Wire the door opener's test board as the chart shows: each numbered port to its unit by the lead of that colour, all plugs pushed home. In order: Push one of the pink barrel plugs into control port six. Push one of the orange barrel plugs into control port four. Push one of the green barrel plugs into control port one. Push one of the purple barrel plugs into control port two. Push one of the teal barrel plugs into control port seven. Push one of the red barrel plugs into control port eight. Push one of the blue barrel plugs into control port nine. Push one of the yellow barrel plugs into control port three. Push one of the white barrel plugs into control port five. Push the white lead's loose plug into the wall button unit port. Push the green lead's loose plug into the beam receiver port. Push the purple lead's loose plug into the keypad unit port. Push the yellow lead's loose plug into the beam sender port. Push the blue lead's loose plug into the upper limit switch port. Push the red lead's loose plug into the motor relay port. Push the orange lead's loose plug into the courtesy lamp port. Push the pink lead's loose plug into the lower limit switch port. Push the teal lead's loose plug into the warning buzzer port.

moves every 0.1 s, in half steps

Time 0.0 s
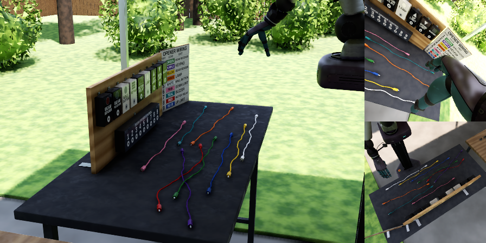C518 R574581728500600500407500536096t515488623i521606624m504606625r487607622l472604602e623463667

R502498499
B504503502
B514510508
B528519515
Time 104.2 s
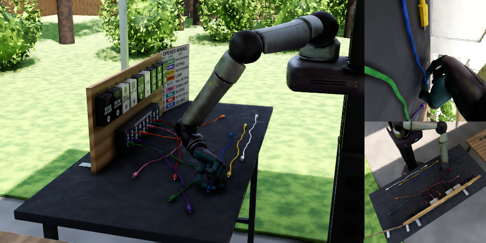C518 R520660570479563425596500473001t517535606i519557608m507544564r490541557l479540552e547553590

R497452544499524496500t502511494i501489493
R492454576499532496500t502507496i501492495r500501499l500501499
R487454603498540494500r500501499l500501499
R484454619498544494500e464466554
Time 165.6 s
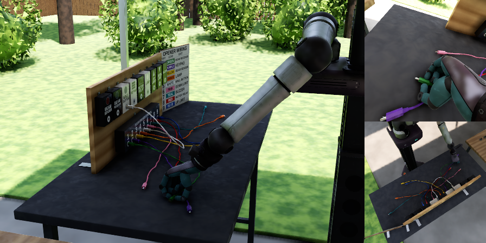C518 R492664558482594471415500553003t518532606i519557607m506543574r490540566l479539559e589554561

Rt502519491i503484490m500500497
Rm500500497r500500497l501501497
R501500502500500500500i503484490m500500497r500500497l501500497
Rt502517490i503484490m500500497l500500498
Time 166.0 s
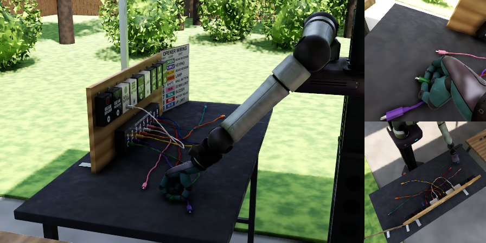C518 R492665558483594471415500552000t518535606i519556607m507543570r490540562l479540556e588553561

Rm500500497r500500497l500500498
hold
Rm500500497r500501497l500501498
R503492503500504500500
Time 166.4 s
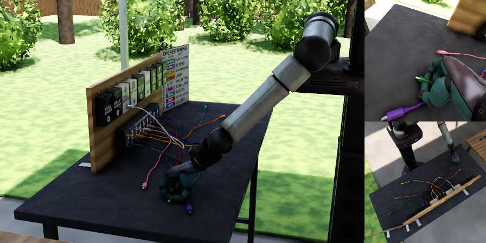C518 R492665558482594471415500552000t518535605i519556607m507543567r490540559l479540553e588554561

R503476503500508500500m500500497r500501498l500501498
R500454506500512500500t501515492i503485491m500501498r500501498
R496438512499516498500t501510495i502489494m500501498l500501498
R490424525499520498500t500507497i501492496m500501498r499501499
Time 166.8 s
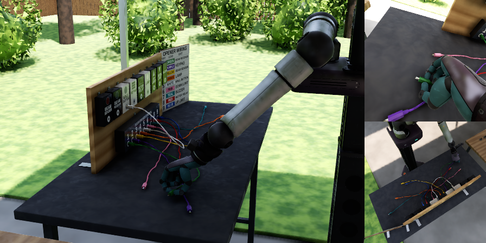C518 R492659559481594472418501558000t518535606i519556607m507544563r490541556l478541551e589549560

R485408540499524496500i501492496m500501499r499501499l500501499
R480394550499528496500r499502499
R478384555499530496500
R477384558499532496500t501509495i502490494r500501500
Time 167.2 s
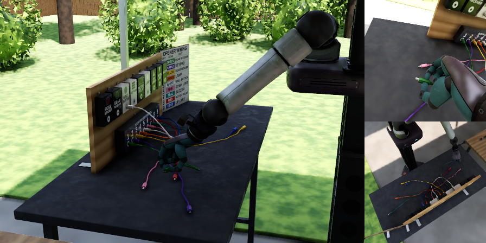C518 R488642567479594474428503570001t517535606i519556608m507545562r490543555l478542550e588535561

R477384560499534496500t502511494i503489493e492422518
R473392565499538496500t502513493i503487492e488436519
R470406575499540496500t502515492i503486491e480452520
R467428583497544497500t502516491i503484490e469472520
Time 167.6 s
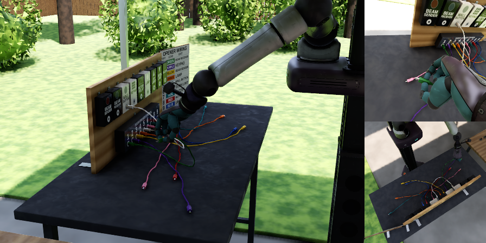C518 R483623578475594478445505584001t517535606i519556607m507545562r490543556l478542550e586523565

R464452588497544497500t502517490i503484489
R462474589497546497500t502513493i503487492
R461490591497544497500t501509496i501491495m500500499r500500499
R461498591497544497500t501507497i501493496
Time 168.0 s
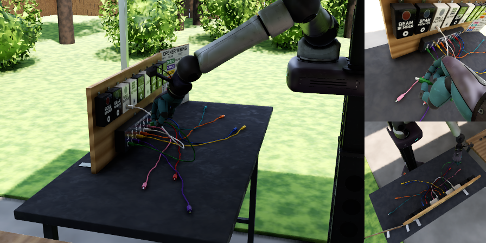C518 R477617593472595483470508595001t518535606i519556607m507545562r490543556l478542550e578522569

R461500591497544497500
R461500591497546497500m500500501
R463502590495546498500r500500501
R461500591496544500500
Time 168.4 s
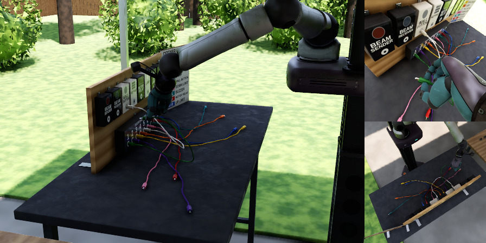C518 R469617609470595489497510599001t518535606i519556608m507545562r490543555l478542550e567526574

R463502590496544500500
R460502583496540500500
R456506570496534500500
R453510552497526499500
